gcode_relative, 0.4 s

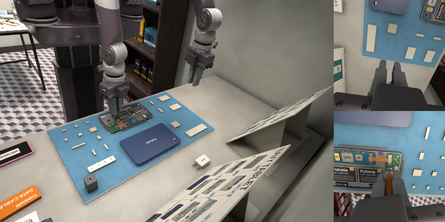R 389 -65 98, 0 0 -100, 25 -97 0, 16. L 514 201 217, 0 0 -100, -100 1 0, 14. Base. Camera 932 -361 578, -55 58 -60, 64 75 14

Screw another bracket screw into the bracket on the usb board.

T1 G91 G1 X-1.2 Y1.2 Z-0.8 A0.0 B0.2 C51.7 S9.0
